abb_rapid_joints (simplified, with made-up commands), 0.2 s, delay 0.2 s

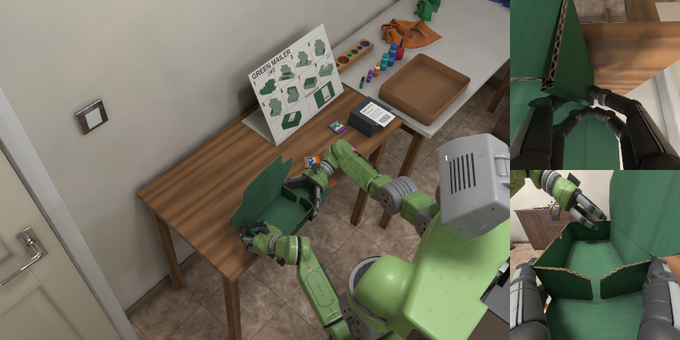R joints 18 10 45 23 122 -133 32, 529 -104 813, -1 98 -22, 100 1 0, 126, tips 19 -85 141, 18 82 143, -18 79 145, -18 -74 144. L joints -18 -41 60 91 5 -69 -55, 544 103 845, 79 -4 -61, 5 100 1, 5, tips 19 -2 142, 18 -23 145, -18 -11 145, -18 4 144. Torso joints 620. Base. Camera -10 659 2182, 42 -45 -79, -72 -69 0
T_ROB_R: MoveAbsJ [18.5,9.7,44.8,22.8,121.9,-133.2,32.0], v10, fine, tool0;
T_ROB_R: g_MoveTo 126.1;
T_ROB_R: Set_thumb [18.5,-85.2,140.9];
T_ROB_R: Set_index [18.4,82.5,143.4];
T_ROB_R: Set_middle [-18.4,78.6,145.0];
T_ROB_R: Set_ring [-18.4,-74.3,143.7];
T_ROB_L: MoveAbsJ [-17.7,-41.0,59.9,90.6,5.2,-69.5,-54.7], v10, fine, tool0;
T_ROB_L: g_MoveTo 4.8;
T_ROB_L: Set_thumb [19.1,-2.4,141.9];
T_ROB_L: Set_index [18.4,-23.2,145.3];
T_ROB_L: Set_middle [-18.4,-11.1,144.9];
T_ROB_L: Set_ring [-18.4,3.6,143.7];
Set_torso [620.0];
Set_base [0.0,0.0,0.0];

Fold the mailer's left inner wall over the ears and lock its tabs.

T_ROB_R: MoveAbsJ [17.8,10.5,44.2,22.1,122.1,-134.0,32.0], v20, fine, tool0;
T_ROB_R: Set_thumb [18.5,-84.6,140.8];
T_ROB_R: Set_index [18.4,74.4,147.8];
T_ROB_R: Set_middle [-18.4,73.0,146.7];
T_ROB_R: Set_ring [-18.4,-70.1,144.8];
T_ROB_L: MoveAbsJ [-18.0,-40.5,60.1,90.1,5.3,-69.7,-54.4], v10, fine, tool0;
T_ROB_L: g_MoveTo 0.0;
T_ROB_L: Set_thumb [19.1,-5.5,140.8];
T_ROB_L: Set_index [18.4,-21.2,145.3];
T_ROB_L: Set_middle [-18.4,-12.3,145.9];
T_ROB_L: Set_ring [-18.4,3.0,142.8];
Set_base [0.0,0.1,0.0];
